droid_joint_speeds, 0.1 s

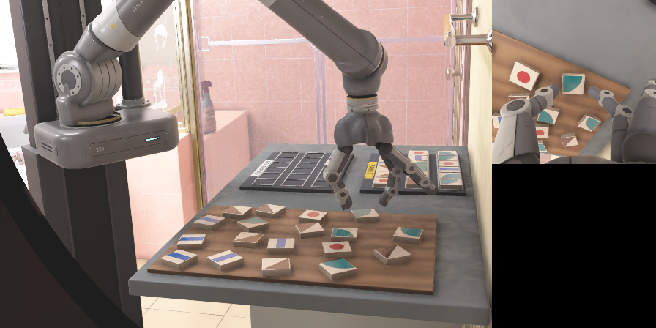R joints -28 43 8 87 -22 57 -36, 576 349 55, 1 2 -100, 51 86 2, 53, tips 0 -39 176, 30 125 157, 0 37 179, -30 125 157. Torso joints 713. Base. Camera 1471 -527 472, -80 53 -26, 57 82 -6

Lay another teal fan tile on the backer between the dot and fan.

[0.00, 0.06, 0.01, 0.00, 0.00, -0.08, -0.01, 0.65, 0.000, 0.000, 0.000, 0.000, 0.000, 0.000, 0.000, 0.000, 0.000, 0.000, 0.000, 0.000, 0.000, 0.000, 0.000, 0.00]
